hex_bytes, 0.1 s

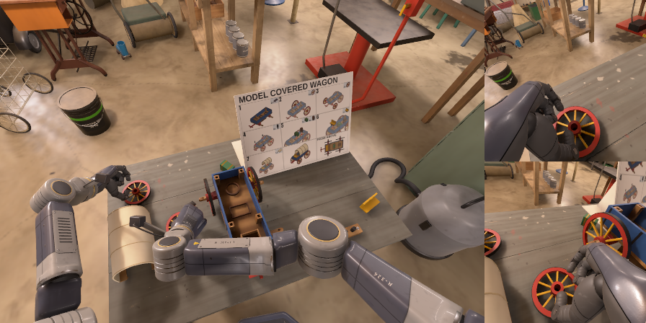R -171 684 266, -36 91 18, 44 0 90, 20, tips 17 23 106, 17 72 108, 6 43 75, -10 41 66, -21 39 60. L -355 685 385, 40 91 8, 20 0 -98, 20, tips 16 -22 106, 17 -71 108, 6 -44 74, -10 -41 66, -21 -39 60. Base. Camera 731, 1 81 58, 100 -2 0

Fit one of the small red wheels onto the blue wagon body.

7F18028377FA7FA7EECAD800800800800800800800800800800800800800800800800800800800800800C9F800800800800800800800800800800800800800800800800800800
